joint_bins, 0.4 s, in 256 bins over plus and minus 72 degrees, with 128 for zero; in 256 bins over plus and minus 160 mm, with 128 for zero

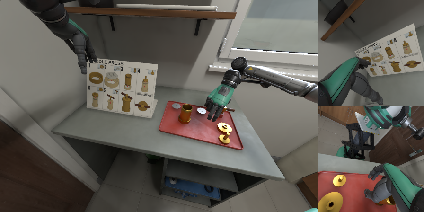R joints 102 70 -92 84 -54 101 74, 447 -352 119, 2 1 -100, -55 84 -1, 34, tips 15 23 124, 23 71 125, 6 73 125, -10 40 65, -21 39 59. L joints 104 35 -60 90 63 -98 46, 589 138 318, 0 0 -100, -100 0 0, 96, tips 15 12 123, 21 -106 124, 4 -106 125, -13 -107 122, -28 -104 102. Torso joints 210. Base. Camera 162 -19 449, 75 -18 -63, -21 -98 4

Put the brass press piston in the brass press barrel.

123 142 127 138 120 137 103 101 128 125 129 128 130 128 128 129 128 128 128 129 128 128 128 128 128 128 128 128 128 128 255 128 128 128 128 128 128 128 128 128 128 128 128 128 128 128 128 128 128 128
